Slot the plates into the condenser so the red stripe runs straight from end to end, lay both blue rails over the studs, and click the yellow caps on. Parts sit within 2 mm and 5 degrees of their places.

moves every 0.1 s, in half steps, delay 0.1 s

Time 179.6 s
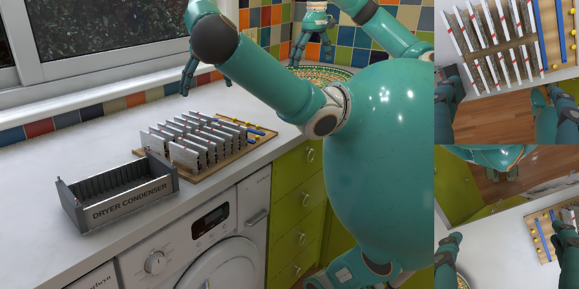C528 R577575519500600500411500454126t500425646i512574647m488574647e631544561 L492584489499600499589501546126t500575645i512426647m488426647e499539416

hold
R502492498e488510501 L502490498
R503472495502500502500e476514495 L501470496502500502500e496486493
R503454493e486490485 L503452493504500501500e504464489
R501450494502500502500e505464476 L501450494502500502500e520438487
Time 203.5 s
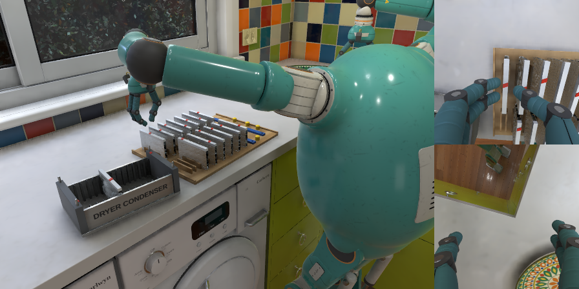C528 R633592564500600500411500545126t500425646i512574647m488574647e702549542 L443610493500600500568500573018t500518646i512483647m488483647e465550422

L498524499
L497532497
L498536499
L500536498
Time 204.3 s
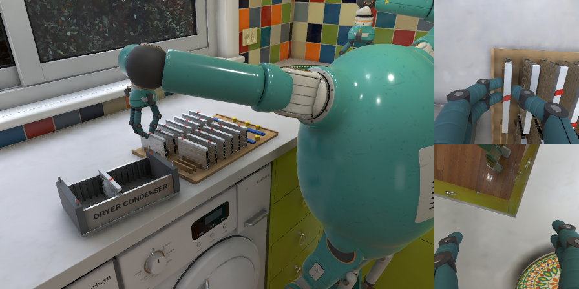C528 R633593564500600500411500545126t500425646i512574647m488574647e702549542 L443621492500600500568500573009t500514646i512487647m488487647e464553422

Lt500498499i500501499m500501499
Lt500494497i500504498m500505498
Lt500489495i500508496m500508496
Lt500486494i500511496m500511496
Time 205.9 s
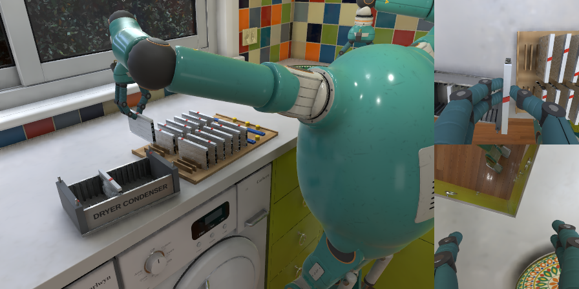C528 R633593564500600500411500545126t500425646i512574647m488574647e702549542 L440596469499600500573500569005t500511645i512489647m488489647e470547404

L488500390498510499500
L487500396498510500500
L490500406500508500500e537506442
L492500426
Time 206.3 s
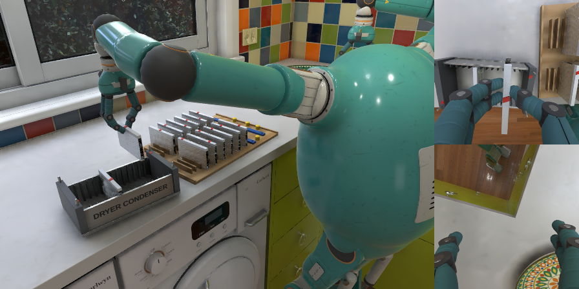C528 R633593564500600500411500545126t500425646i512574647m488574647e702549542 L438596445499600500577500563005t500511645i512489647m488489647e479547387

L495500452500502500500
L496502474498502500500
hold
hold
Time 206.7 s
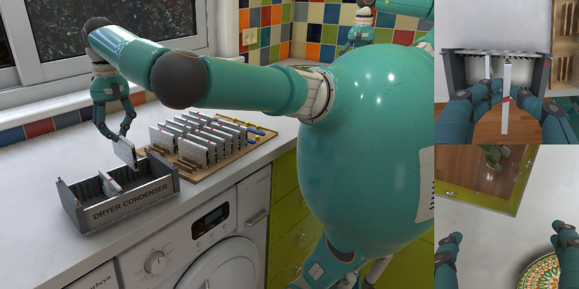C528 R633593564500600500411500545126t500425646i512574647m488574647e702549542 L437596436500600500579500562005t500511645i512489647m488489647e484548379

hold
L497520503491500496500
L495542505484500494500
L496546507486500495500
L499536504493500498500
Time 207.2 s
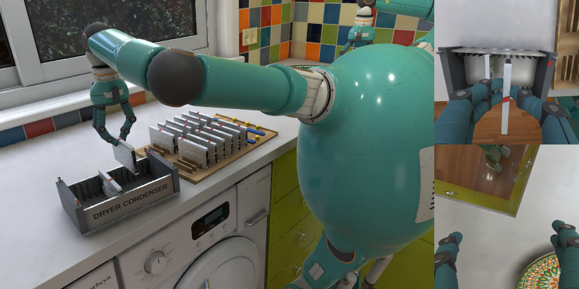C528 R633593564500600500411500545126t500425646i512574647m488574647e702549542 L437600436502600494579502562005t500511645i512489647m488489647e482548382

L500526500
L500518500
L499512502
L497510505
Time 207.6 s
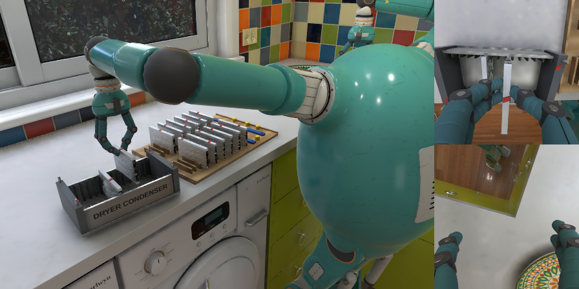C528 R633592564500600500411500545126t500425646i512574647m488574647e702549542 L436607437503600491579503562005t500511645i512489647m488489647e480548384

L499510502502500501500
L503510497507500504500
L506512492510500506500
L506512490508500506500
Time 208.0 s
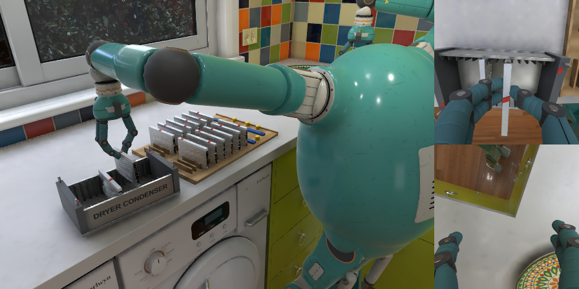C528 R633593564500600500411500545126t500425646i512574647m488574647e702549542 L436609437502600493579503562005t500511645i512489647m488489647e481548383

L503508495505500505500
hold
hold
hold
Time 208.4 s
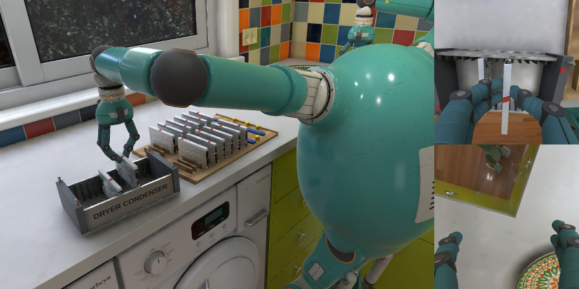C528 R633593564500600500411500545126t500425646i512574647m488574647e702549542 L437611436498600497579503562005t500511645i512489647m488489647e484548380

L500510500
L500520500
L502528500
L502532500
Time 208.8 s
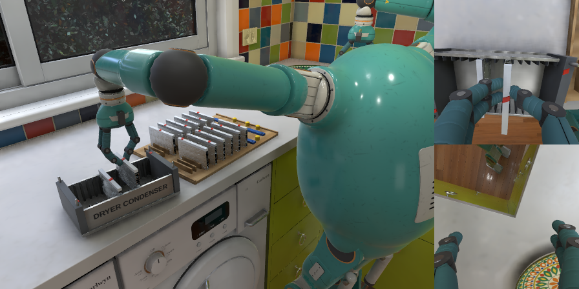C528 R633593564500600500411500545126t500425646i512574647m488574647e702549542 L437614436498600498579503562005t500511645i512489647m488489647e484548380

L500530500e498508499
L500524500t500491496i500508496m500509496
L500516500t500497499i500503499m500503499
L500512498t500501500i500499500m500499500
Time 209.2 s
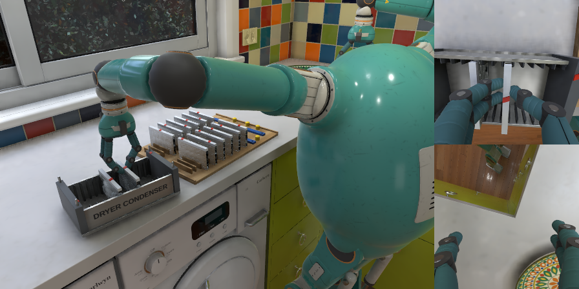C528 R633592564500600500411500545126t500425646i512574647m488574647e702549542 L437620436499600498579503562005t500512645i512489647m488489647e483549380

Lt500502500i500498500m500498500
Lt500503500i500496500m500497500
Lt500503500i500496500m500496500
Li500497500
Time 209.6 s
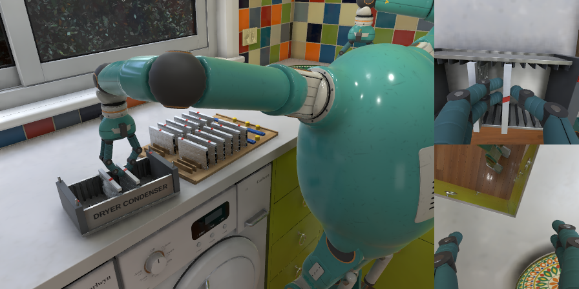C528 R633593564500600500411500545126t500425646i512574647m488574647e702549542 L437621436498600498579503562011t500515646i512486647m488487647e483549380

L500498500
L500488500502500500500
L500476502t500502500i500499500m500499500
L502458501501500498500
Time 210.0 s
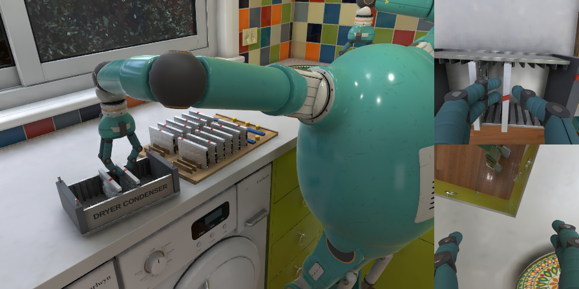C528 R633593564500600500411500545126t500425646i512574647m488574647e702549542 L437619436499600498579502562015t500516646i512484647m488484647e483549380

L508448506503500497500
L522460523504498499500
L541480542502494500500
L560494560500492498500
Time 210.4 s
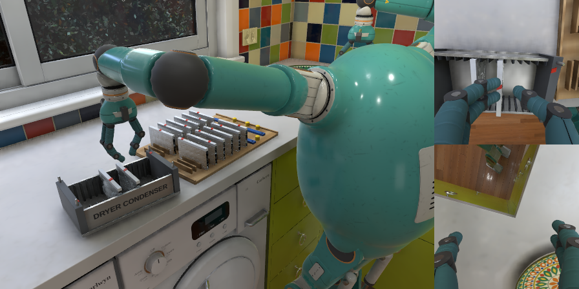C528 R633592564500600500411500545126t500425646i512574647m488574647e702549542 L441610440500600500578500563017t500518646i512483647m488483647e484548379

L573500571500492498500
L576500576500492500500
L576500576500492500500
L576500576500490500500
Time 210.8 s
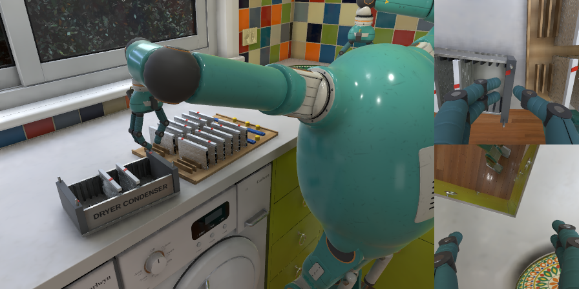C528 R633593564500600500411500545126t500425646i512574647m488574647e702549542 L456610455500600500574500567017t500518646i512483647m488483647e481547384

L575500574502490500500
L567500566502492500500
L557500556501494498500
L540498540500496498500
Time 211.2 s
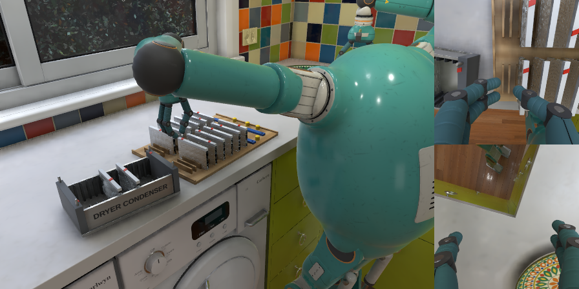C528 R633593564500600500411500545126t500425646i512574647m488574647e702549542 L471610470499600500570500572017t500518646i512483647m488483647e474547395

L525500525500496500500
L511500512
hold
hold
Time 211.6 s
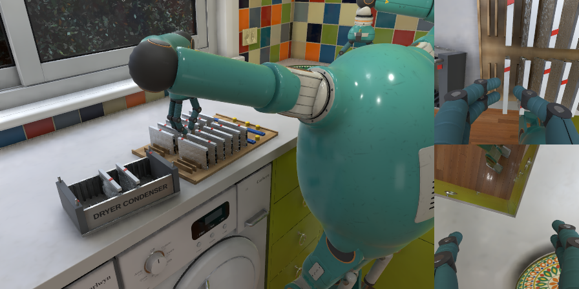C528 R633593564500600500411500545126t500425646i512574647m488574647e702549542 L476610475500600500568500573017t500518646i512483647m488483647e471548401

hold
L500512498
L500522498
L498532499
L500538500
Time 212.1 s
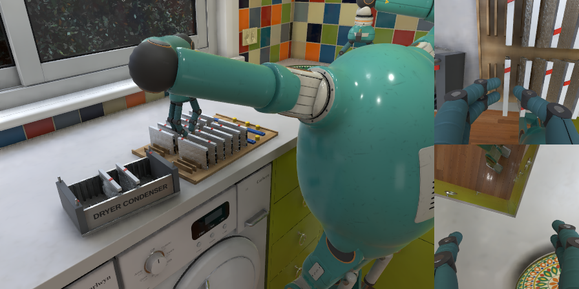C528 R633593564500600500411500545126t500425646i512574647m488574647e702549542 L476612475500600500568500573017t500518646i512483647m488483647e471548401

L500536500500502500500
L500530500t500495500i500505500m500506500
L500520500t500494500i500506500
L502512500t500494500m500507500
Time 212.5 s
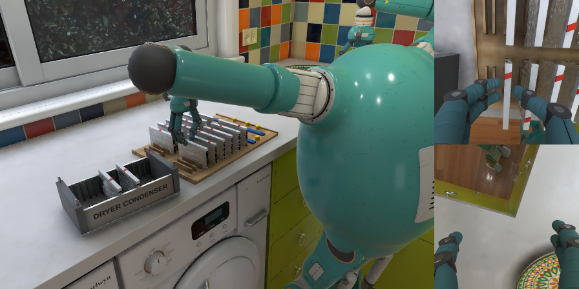C528 R633593564500600500411500545126t500425646i512574647m488574647e702549542 L475619475500600500569500573016t500517646i512484647m488484647e470549402

L502506501t500494499i500506499m500507499
Lt500498499i500501499m500502499
Lt500494497i500504498m500505497
Lt500489495i500508497m500508496
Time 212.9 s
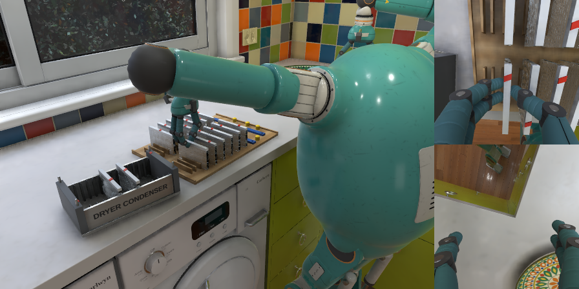C528 R633593564500600500411500545126t500425646i512574647m488574647e702549542 L476621475500600500569500573007t500513646i512489647m488489648e470549402

L500498500t500486494i500510496m500511495
L500488500
L498472500
L498452499
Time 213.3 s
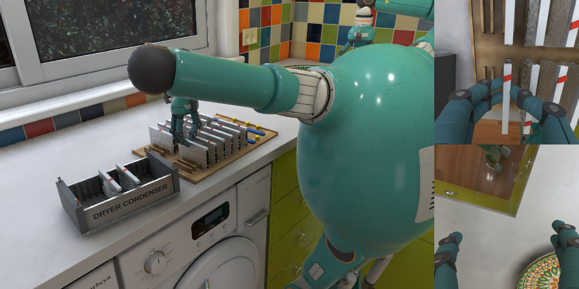C528 R633593564500600500411500545126t500425646i512574647m488574647e702549542 L476620475500600500569500573005t500511645i512489646m488489647e470549402

L497434495
L488420484500502500500
L475416473500504498500
L460432454500508498500
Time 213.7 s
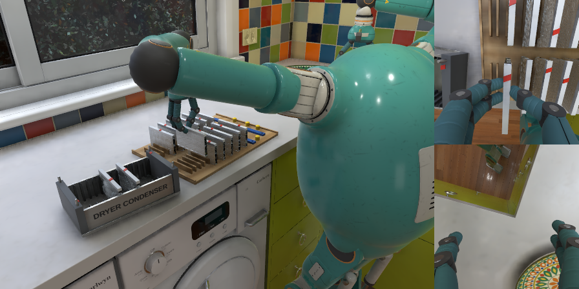C528 R633593564500600500411500545126t500425646i512574647m488574647e702549542 L474607473499600500569500572005t500511645i512489646m488489647e472547399

L446456439500510500500
L438478431498512500500e527510448
L438492429498512500500
L444498437500510500500
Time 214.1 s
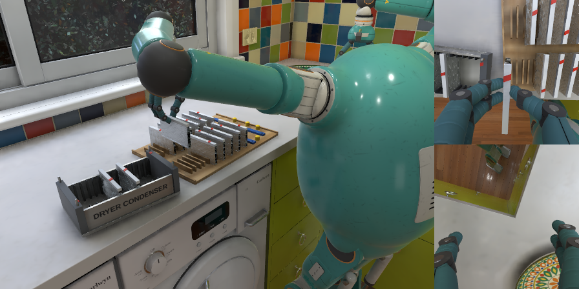C528 R633593564500600500411500545126t500425646i512574647m488574647e702549542 L464596461500600500574500567005t500511645i512489646m488489647e477547389

L454500445498508500500
L469500464498506500500
L481500480500504500500
L490500492
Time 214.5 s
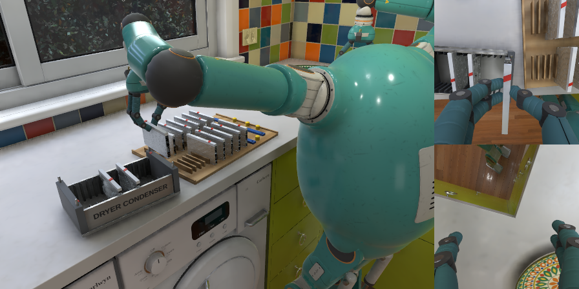C528 R633592564500600500411500545126t500425646i512574647m488574647e702549542 L454596449501600500578499562005t500511645i512489646m488489647e482548382

L497500497
L500500500499500502500
hold
L500498502500500500500
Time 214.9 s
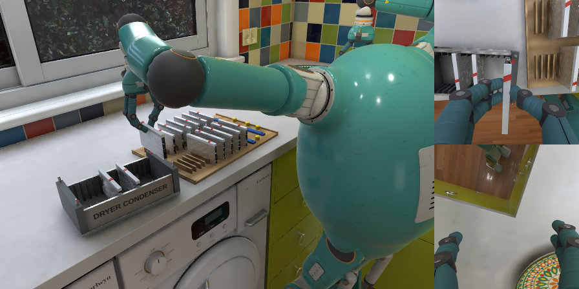C528 R633593564500600500411500545126t500425646i512574647m488574647e702549542 L453596448500600500579500562005t500511645i512489646m488489647e482548381

hold
L500504500
L499522502493502496500
L497540503488502493500
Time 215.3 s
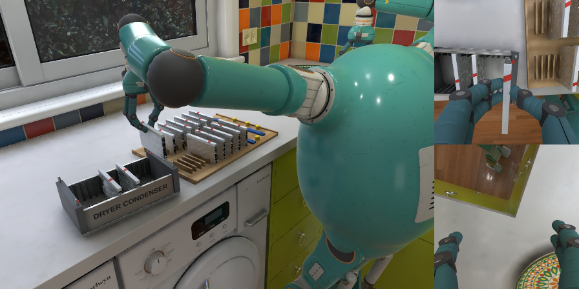C528 R633592564500600500411500545126t500425646i512574647m488574647e702549542 L453597448500600500579500562005t500511645i512489646m488489647e482548381

L495544505490500494500
L497536503495500497500
L499526502498500499500
L500518500
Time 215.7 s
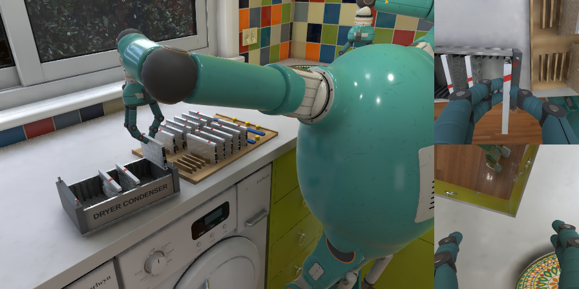C528 R633593564500600500411500545126t500425646i512574647m488574647e702549542 L452605449504600493579501561005t500511645i512489646m488489647e479548385

L499512502
L497510505
L499508502502500501500
L503508495505500505500
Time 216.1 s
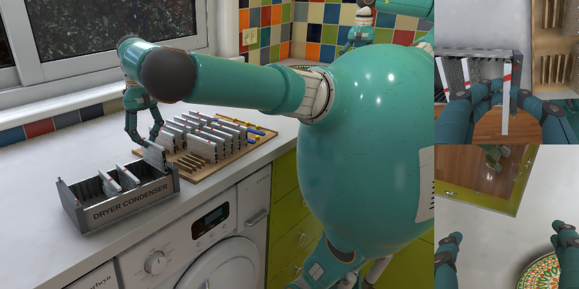C528 R633593564500600500411500545126t500425646i512574647m488574647e702549542 L452608450505600493579501561005t500511645i512489646m488490647e479548386

L504512493510500506500
L506514492510500506500
L504510493
hold
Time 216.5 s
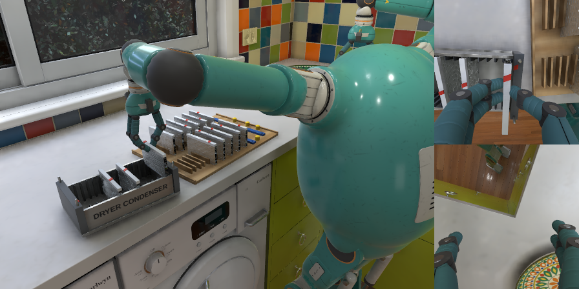C528 R633592564500600500411500545126t500425646i512574647m488574647e702549542 L453610448500600499579500561005t500511645i512489646m488490647e482548382

hold
hold
L500510500
L500520500
L500524500
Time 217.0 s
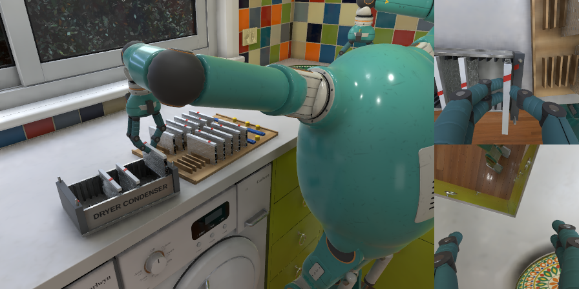C528 R633593564500600500411500545126t500425646i512574647m488574647e702549542 L453612448500600499579500561005t500511645i512489646m488490647e482548381

L500524500500502502500t500491496i500507497m500508497
L500520500t500497499i500503499m500503499
L500512500t500501500i500499500m500499500e498508499
Lt500502500i500498500m500498500
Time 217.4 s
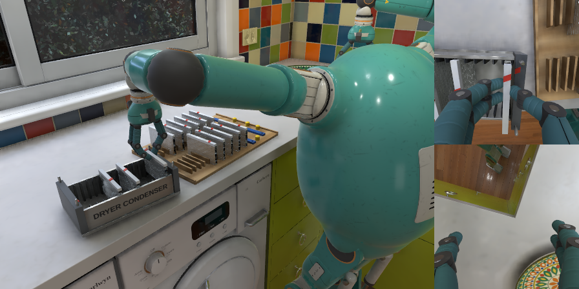C528 R633593564500600500411500545126t500425646i512574647m488574647e702549542 L453617448500600499580501561006t500512645i512489646m488489647e482548382

Lt500504500i500497500m500497500
hold
Li500498500
Lt500504501i500499500
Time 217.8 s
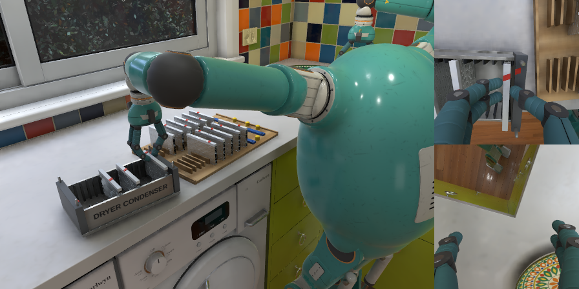C528 R633593564500600500411500545126t500425646i512574647m488574647e702549542 L453617448500600499580501561010t500513645i512486647m488486647e482549381

L500490500
L500476502t500505501i500499500m500497500
L499466515502498500500i500498500
L499466529502496500500t500501500
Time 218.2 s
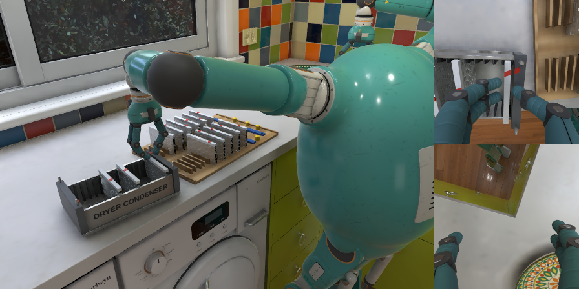C528 R633593564500600500411500545126t500425646i512574647m488574647e702549542 L453615448500600499580501560015t500517646i512485647m488485647e482549381

L496478559500494500500
L494492588500492500500
L495500606500490500500
L494502611500490500500
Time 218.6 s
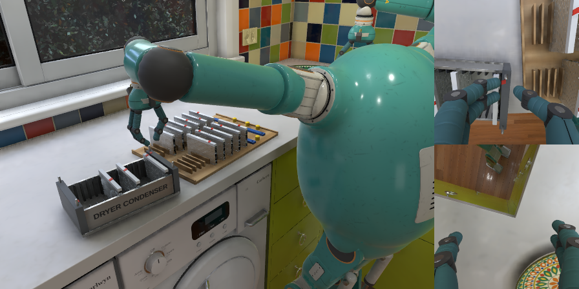C528 R633592564500600500411500545126t500425646i512574647m488574647e702549542 L452610460500600500577500564018t500518646i512483647m488483647e476548391

L493500609500490500500
L495500608500490500500
L495500600500490500500e477500594
L496502587502492501500e487496583
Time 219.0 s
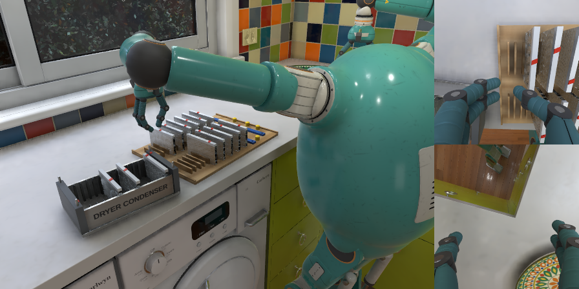C528 R633592564500600500411500545126t500425646i512574647m488574647e702549542 L450610484500600499572500570018t500518646i512483647m488483647e467549412

L497498564502494501500
L497500538
L498500519
hold
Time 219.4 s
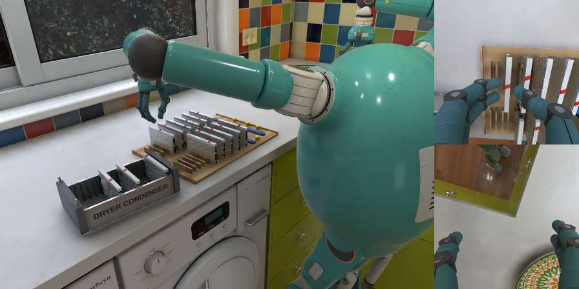C528 R633593564500600500411500545126t500425646i512574647m488574647e702549542 L450610499500600500568500573018t500518646i512483647m488483647e465549426

hold
hold
L500512498
L500524498
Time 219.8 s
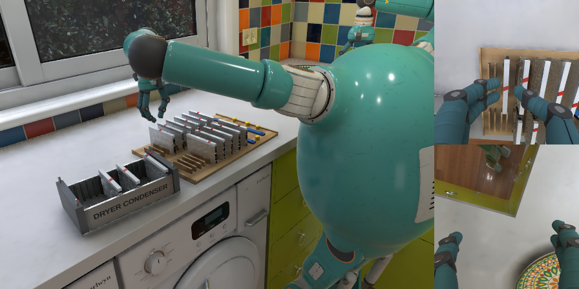C528 R633593564500600500411500545126t500425646i512574647m488574647e702549542 L450610499500600500568500573018t500518646i512483647m488483647e465549427

L498532499
L498536499
L500536498
L500530498t500496500i500504500m500505500
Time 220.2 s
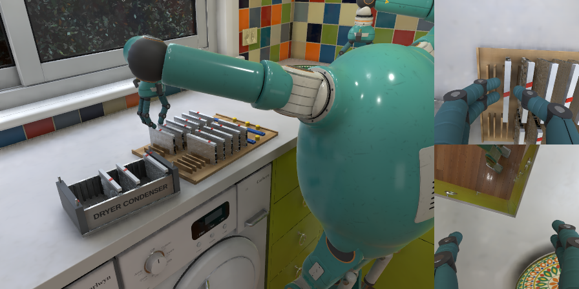C528 R633593564500600500411500545126t500425646i512574647m488574647e702549542 L449616499500600500568500573018t500518646i512483647m488483647e464550427

L500520502t500495500i500505500m500506500
L502512501t500495500i500505500m500506500
L502506500t500495500i500505500m500506500
L500502500t500495500i500505500m500506500
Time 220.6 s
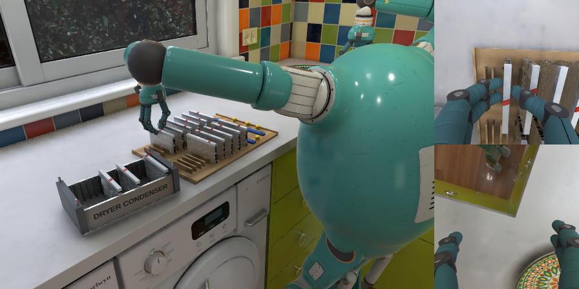C528 R633593564500600500411500545126t500425646i512574647m488574647e702549542 L449621499500600500568500573009t500514646i512487647m488488647e464552427

Lt500499500i500501500m500502499
Lt500495497i500504498m500505497
L500498500t500490495i500507497m500509496
L500486500t500486493i500510495m500511495
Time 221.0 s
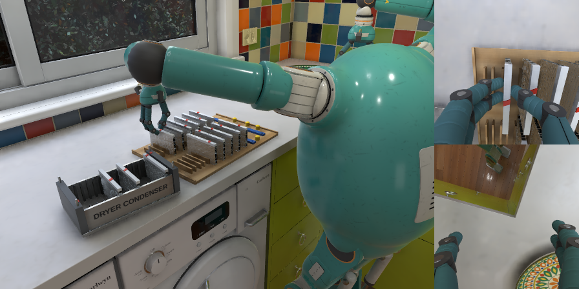C528 R633593564500600500411500545126t500425646i512574647m488574647e702549542 L449621499500600500568500573007t500513646i512489647m488489647e464552427

L500466500t500487494i500509496
L499440496i500509496
L498420490
L493412471500502500500
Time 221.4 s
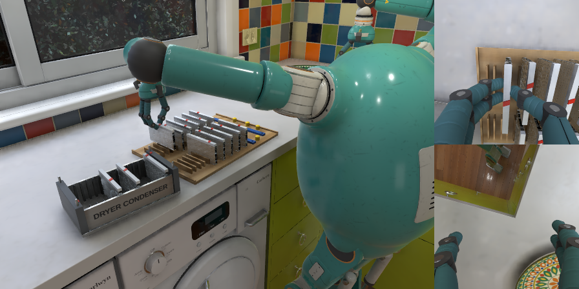C528 R633593564500600500411500545126t500425646i512574647m488574647e702549542 L449614499500600500568500573005t500512645i512490646m488490647e464550427

L487418446500504500500
L481440420500506500500
L475466403498506500500
L473486395498506500500
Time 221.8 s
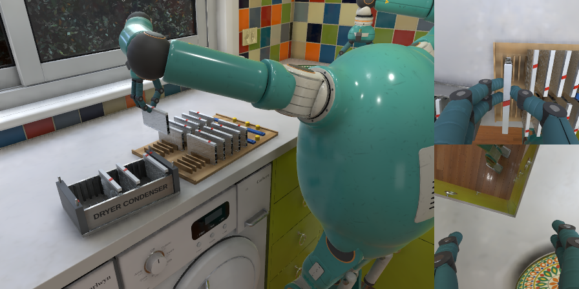C528 R633593564500600500411500545126t500425646i512574647m488574647e702549542 L447597488500600501570500571005t500512645i512490646m488490647e466546417

L474498393500508498500
L474500393500508498500
L474500393498506500500
L474500393498506500500
